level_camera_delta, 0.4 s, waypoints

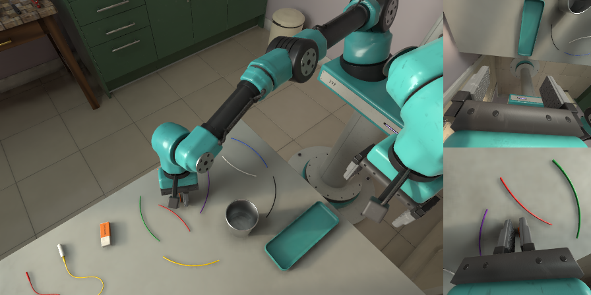R -107 696 307, 1 94 -35, -98 -7 -21, 13. L 272 427 203, 0 100 0, -55 0 84, 94. Camera 1514, 0 82 57, 100 -1 0

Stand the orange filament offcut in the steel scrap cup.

R500501500500500500487
